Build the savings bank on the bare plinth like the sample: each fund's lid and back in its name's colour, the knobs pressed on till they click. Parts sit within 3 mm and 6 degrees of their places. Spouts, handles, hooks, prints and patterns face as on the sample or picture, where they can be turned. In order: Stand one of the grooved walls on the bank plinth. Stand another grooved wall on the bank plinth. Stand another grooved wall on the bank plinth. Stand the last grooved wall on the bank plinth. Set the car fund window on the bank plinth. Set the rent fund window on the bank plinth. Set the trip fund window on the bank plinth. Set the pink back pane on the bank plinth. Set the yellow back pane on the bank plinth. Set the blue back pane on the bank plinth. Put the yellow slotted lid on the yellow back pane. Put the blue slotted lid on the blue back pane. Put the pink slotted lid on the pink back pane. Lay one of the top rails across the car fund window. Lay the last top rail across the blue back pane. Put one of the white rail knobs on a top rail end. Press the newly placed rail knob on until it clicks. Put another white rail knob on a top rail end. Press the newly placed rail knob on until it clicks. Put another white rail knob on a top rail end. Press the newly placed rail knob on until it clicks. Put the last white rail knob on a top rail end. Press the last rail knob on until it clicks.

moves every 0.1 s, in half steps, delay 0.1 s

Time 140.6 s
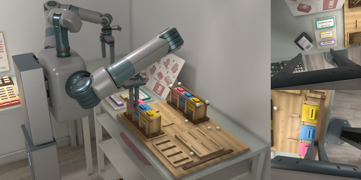C527 R497732652500600500412500453019e538617594 L455701749500600500546500411128e371619756

hold
hold
R500496497
R500486497
R500472497
R502454494502502501500
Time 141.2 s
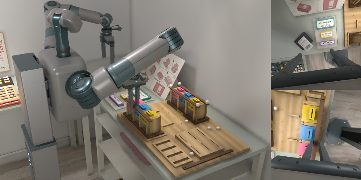C527 R497732651500600500411500453026e538617593 L455701749500600500546500411128e371619756

R508440489500506500500
R525440466500516500500e503462442
R543450445500526500500e508462422
R563468422500536500500
R574482410499542502500
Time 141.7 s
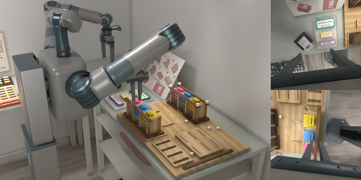C527 R502721646500600500407500463026e538610584 L454701749500600500546500411128e371619756

R578496404499544502500
R580504402500546500500e520504385
R580510402498546499500e515506389
R578514404498546499500e518526384
R578516404498546499500e525554375
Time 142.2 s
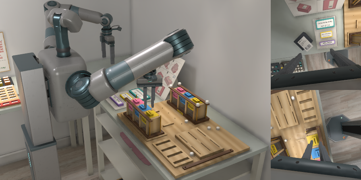C527 R519721626499600500400499495026e542609559 L455701749500600500546500411128e371619756

R580522402498548499500e527578366
R581524401498548499500e517578369
R581528401498548499500e509584373
R580528402498546499500
R580530402498546499500e491574384
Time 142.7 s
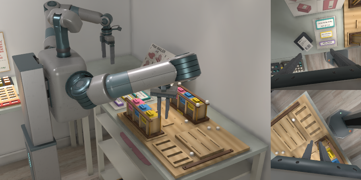C527 R536726606499600500404499529026e546623531 L455701749500600500546500411128e371619756

R580532402498546499500e485574392
R580536402500546500500e478564399
R581538403500546500500e475564409
R581540403498546499500e473564415
R578544404498546499500e473558428
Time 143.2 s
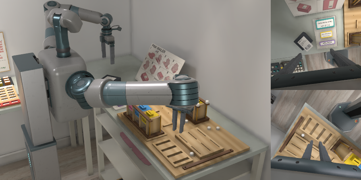C527 R553733585499600500420499560026e542638507 L455701749500600500546500411128e371619756

R578548404498546499500
R577554405498546499500
R576558407500546497500
R567562420500540497500e484542468
R552562436500530497500e491542481
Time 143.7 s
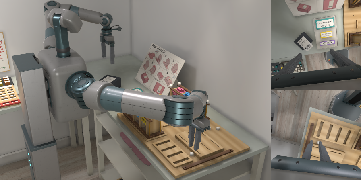C527 R570744565499600500445499583026e537649493 L455701749500600500546500411128e371619756

R531554461498518499500e499532494
R514542481e505526504
R502524494e505512506
hold
hold
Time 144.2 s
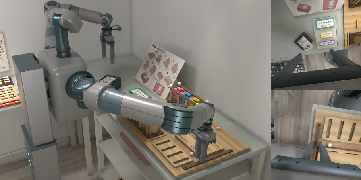C527 R576754559499600500454500589026e535655491 L455700749500600500546500411128e371619756

hold
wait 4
R499498502
hold
R499500502
hold
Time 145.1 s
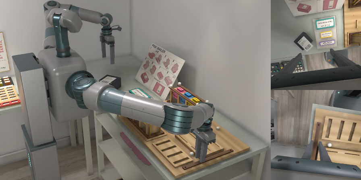C527 R576754559499600500454500589026e536655491 L455701749500600500546500411128e371619756

hold
hold
R498508499501500498500
R498516499
R498524499
R498524499
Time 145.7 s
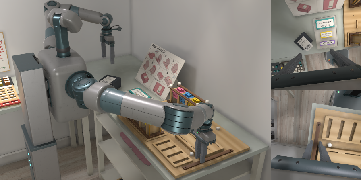C527 R576756559500600500454500589026e536656491 L455701749500600500546500411128e371619756

R497516500
hold
hold
R498498499500502500474
hold
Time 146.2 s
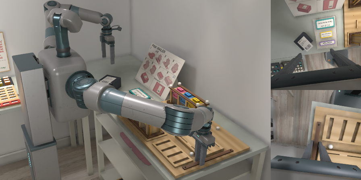C527 R575759559500600500454500589026e536657492 L455701749500600500546500411128e371619756

hold
hold
hold
R498488499
R498472499
R497446500501498498500
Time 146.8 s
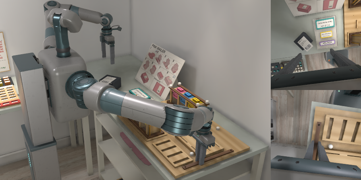C527 R576759559500600500455500589017e536657492 L455701749500600500546500411128e371619756

R495426506501496498500
R483412523500486500500
R469408542500476500500e507462515
R456416562500464500500
R448428574500458500500
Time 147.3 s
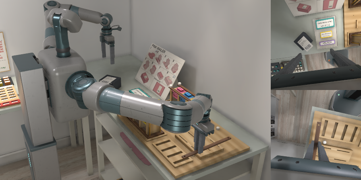C527 R572741565501600501444500583017e535651491 L455700749500600500546500411128e371619756

R445440578499454502500
R443448580499454502500
R443454580500454500500
R443460580500454500500e529468561
R443464580502454501500e528468566
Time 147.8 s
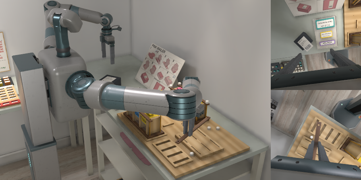C527 R561731580501600500422501562017e540646499 L455701749500600500546500411128e371619756

R443466580502454501500
R445470578502454501500
R445472578500454500500
R445474578500454500500
R443476580500452500500e524476585
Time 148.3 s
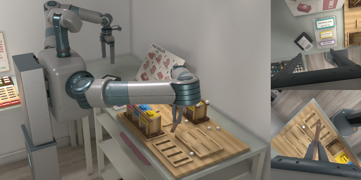C527 R550724598501600500405501532017e545640513 L455701749500600500546500411128e371619756

R443478580502452501500e520474587
R443480580502454501500
R445482578502454501500
R445486578502454501500
R445490578502454501500
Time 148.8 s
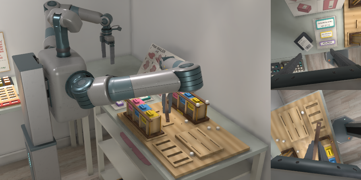C527 R538720615500600500400500498017e550634531 L455701749500600500546500411128e371619756

R445494578502454501500
R445498578500454500500e506494599
R447504575500456500500e503498597
R451514566500460500500e502506588
R460524555502468501500e502516571
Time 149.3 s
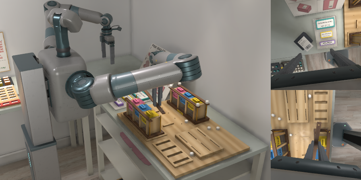C527 R527720632500600499406500465017e552633552 L455701749500600500546500411128e371619756

R475530534502480501500
R487530515503490500500
R494522501
hold
hold
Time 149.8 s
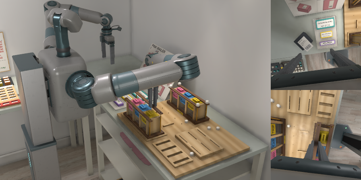C527 R523726638500600500411500454017e552636561 L455701749500600500546500411128e371619756

R498498499
hold
hold
R500506497500498500500
R500512497
R500518497
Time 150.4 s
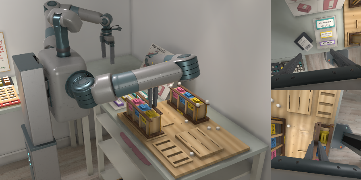C527 R523726638500600500411500454017e552636562 L455701749500600500546500411128e371619756

R500516497
R500518497
R500518497
R498522499
R498520499
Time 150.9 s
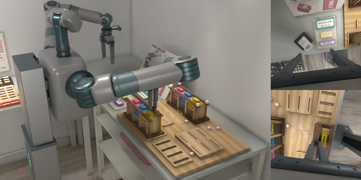C527 R523730638500600500412500453017e553639562 L455701749500600500546500411128e371619756

R498510499
R498504499
hold
hold
hold
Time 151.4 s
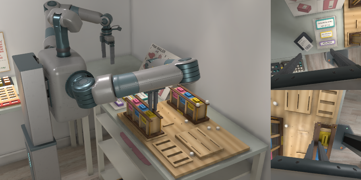C527 R523732638500600500412500453017e553641563 L455701749500600500546500411128e371619756

R498500499502500501510
R498500499502500501505
hold
R500500497
R500496497500500500500
